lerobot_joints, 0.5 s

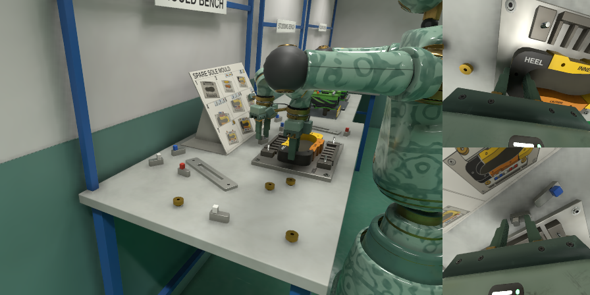R joints 100 11 -104 75 -114 90 57, 549 -36 36, -1 0 -100, -34 -94 0, 34. L joints 105 35 -109 125 -123 88 64, 389 120 47, -1 0 -100, -1 -100 0, 28. Torso joints 253. Base. Camera 198 1003 409, 42 -83 -37, -89 -46 3
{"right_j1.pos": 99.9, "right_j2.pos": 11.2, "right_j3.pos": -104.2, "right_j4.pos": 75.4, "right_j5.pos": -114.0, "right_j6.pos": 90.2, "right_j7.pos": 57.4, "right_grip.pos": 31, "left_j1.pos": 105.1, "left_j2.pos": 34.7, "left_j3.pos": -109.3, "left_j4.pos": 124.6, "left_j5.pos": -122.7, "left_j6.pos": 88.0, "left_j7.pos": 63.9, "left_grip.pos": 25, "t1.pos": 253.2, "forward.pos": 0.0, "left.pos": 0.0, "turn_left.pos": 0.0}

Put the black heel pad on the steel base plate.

{"right_j1.pos": 99.6, "right_j2.pos": 11.2, "right_j3.pos": -104.3, "right_j4.pos": 75.6, "right_j5.pos": -114.3, "right_j6.pos": 89.9, "right_j7.pos": 57.7, "right_grip.pos": 31, "left_j1.pos": 104.7, "left_j2.pos": 34.5, "left_j3.pos": -109.6, "left_j4.pos": 124.4, "left_j5.pos": -123.2, "left_j6.pos": 87.8, "left_j7.pos": 64.1, "left_grip.pos": 0, "t1.pos": 253.3, "forward.pos": 0.0, "left.pos": 0.0, "turn_left.pos": 0.0}
